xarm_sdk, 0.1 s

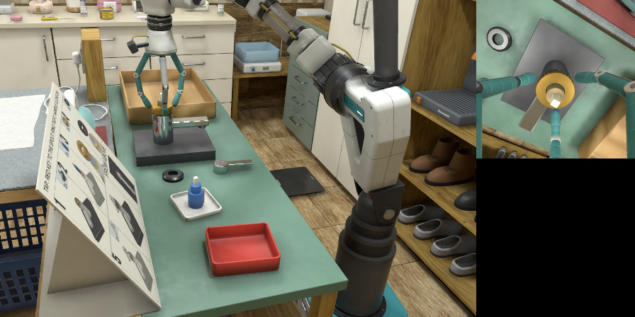R 575 -191 134, 0 0 -100, 9 -100 0, 64, tips 0 -38 200, 33 19 200, -33 19 199. Base. Camera 597 908 585, -18 -86 -48, -98 18 5
arm.set_servo_cartesian([574.8, -191.5, 134.0, 179.9, -0.1, 5.4])
arm.set_gripper_position(309)
arm.move_thumb(0.0, -38.0, 199.7)
arm.move_index(33.1, 19.3, 199.5)
arm.move_middle(-33.2, 19.1, 199.5)
base.move(0.0, 0.0, 0.0)

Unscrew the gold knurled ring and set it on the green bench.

arm.set_servo_cartesian([574.8, -191.5, 134.2, 179.9, -0.2, 5.5])
arm.set_gripper_position(270)
arm.move_thumb(0.0, -32.0, 199.7)
arm.move_index(28.6, 16.3, 199.5)
arm.move_middle(-28.7, 16.6, 199.5)
base.move(-0.1, 0.0, 0.0)
